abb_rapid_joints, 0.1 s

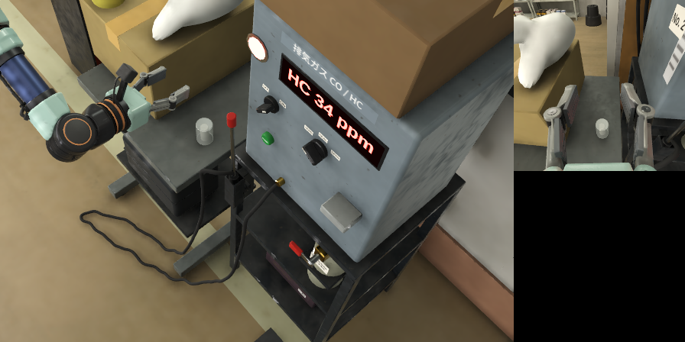R joints 85 5 55 77 -85 60, 249 -286 860, 96 11 -24, 11 -99 0, 54. Torso joints 408. Base. Camera -138 -921 1794, 36 35 -86, 76 -65 5
MoveAbsJ [85.5,5.0,55.0,77.0,-84.7,60.3], vmax, fine, tool0;
g_MoveTo 53.6;
Set_torso [408.2];
Set_base [0.0,0.0,0.0];

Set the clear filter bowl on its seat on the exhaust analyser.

MoveAbsJ [85.5,5.2,54.4,77.1,-84.7,60.0], vmax, fine, tool0;
Set_torso [382.5];
